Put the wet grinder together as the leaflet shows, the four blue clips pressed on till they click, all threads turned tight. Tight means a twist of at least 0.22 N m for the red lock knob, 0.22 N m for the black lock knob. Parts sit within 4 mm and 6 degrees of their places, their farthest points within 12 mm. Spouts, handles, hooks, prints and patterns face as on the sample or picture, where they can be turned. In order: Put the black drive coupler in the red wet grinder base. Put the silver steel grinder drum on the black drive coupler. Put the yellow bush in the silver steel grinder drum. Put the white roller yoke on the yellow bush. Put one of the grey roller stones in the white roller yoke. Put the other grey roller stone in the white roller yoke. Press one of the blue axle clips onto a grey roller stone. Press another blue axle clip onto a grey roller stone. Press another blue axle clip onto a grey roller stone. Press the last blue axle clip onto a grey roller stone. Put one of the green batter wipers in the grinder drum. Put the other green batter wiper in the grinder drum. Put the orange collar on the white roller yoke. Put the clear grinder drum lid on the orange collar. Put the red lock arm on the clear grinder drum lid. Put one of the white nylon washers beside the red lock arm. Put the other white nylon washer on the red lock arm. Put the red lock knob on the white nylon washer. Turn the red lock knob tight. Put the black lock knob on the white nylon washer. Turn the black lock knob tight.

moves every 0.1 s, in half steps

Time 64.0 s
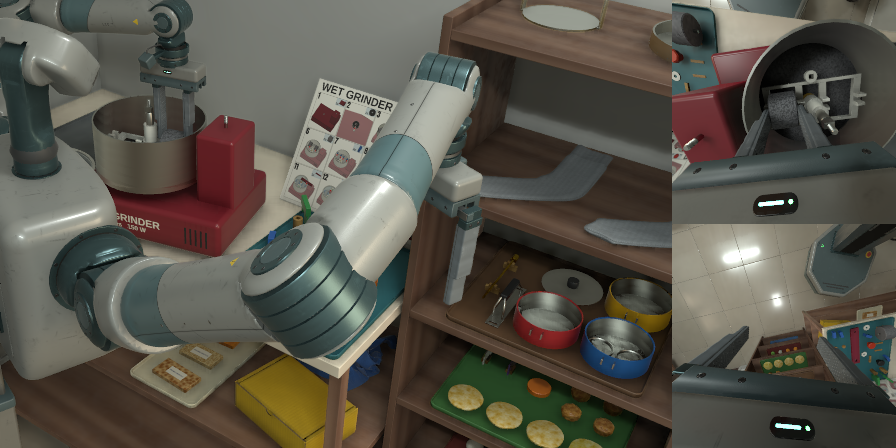C532 R538660474500600500441500581128e500614401 L428705651500600500405500530050e345649666

L497518497
hold
hold
hold
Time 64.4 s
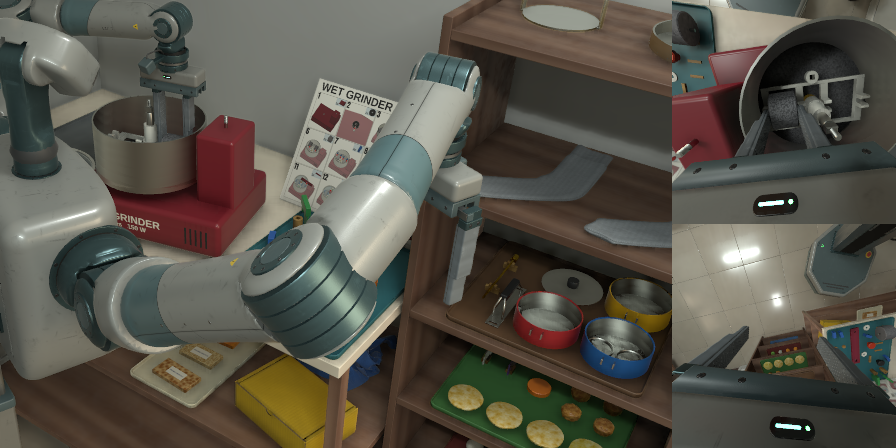C532 R538660474500600500441500581128e500614401 L428707650500600500405500530050e345650666

hold
L499498498500500500510
L499490498500500500507
L499458496e505478496
L501422496e510462492
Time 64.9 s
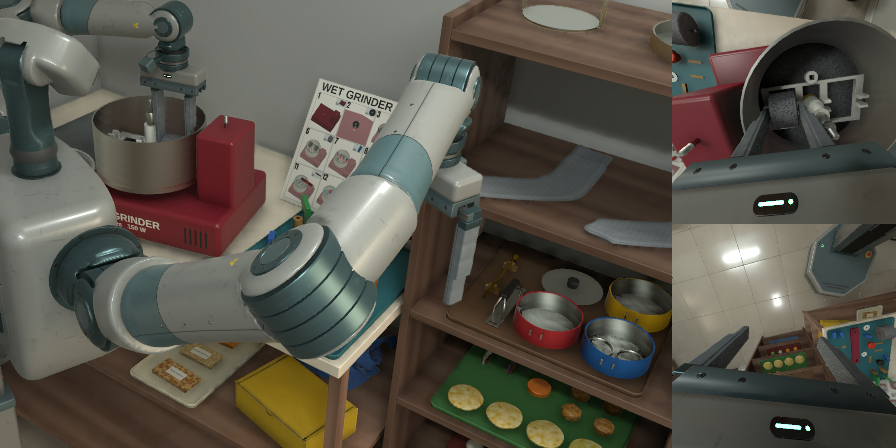C532 R538660474500600500441500581128e500614401 L428705650500600500405500530057e345649666

L510398480500502500500e522446490
L520392461500504500500e539440490
L536402436500508500500e558432490
L548418416500510500500e572428487
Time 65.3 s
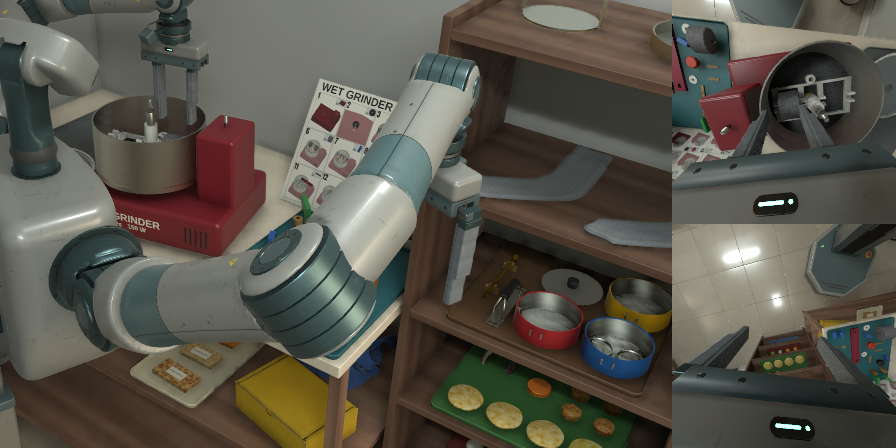C532 R538660474500600500441500581128e500614401 L431689645500600500405500532057e350640664

L559450400500510500500e584434486
L562484390500510500507e593444486
L562522388500510500500e596460489
L559552393500510500500e597476492
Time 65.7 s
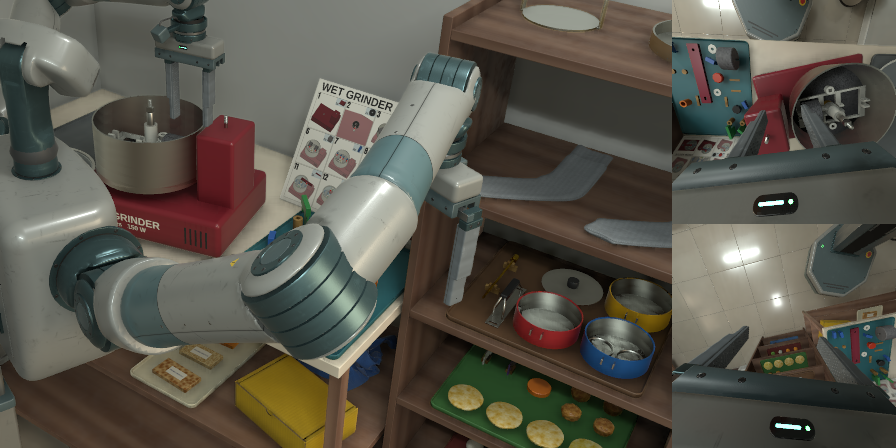C532 R538660474500600500441500581128e500614401 L441684628500600501407499538064e364629662

L557572399497510499500e600488494
L554582404497512499500e602498493
L552588409497512499500e605504492
L550590409497512499500e610510488
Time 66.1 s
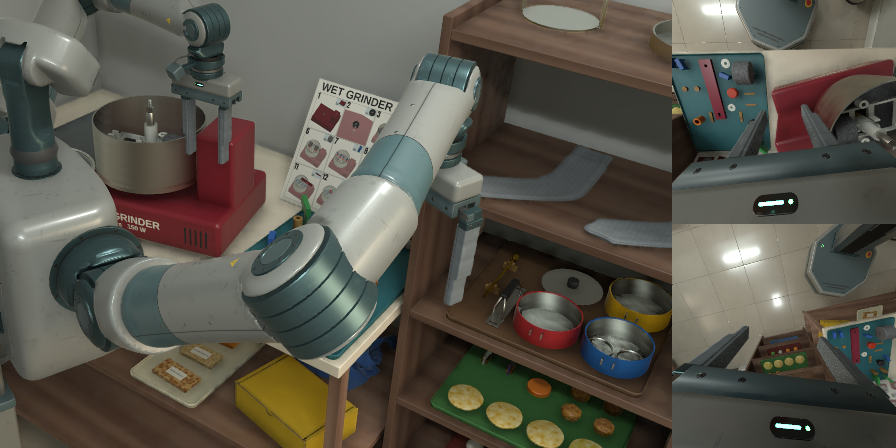C532 R538660474500600500441500581128e500614401 L451696612499600501410499544064e381627661

L551592411499510498500e615514484
L550592409499510498500e620520478
L551592411499510498500e624526472
L549590412497510499500e621530469
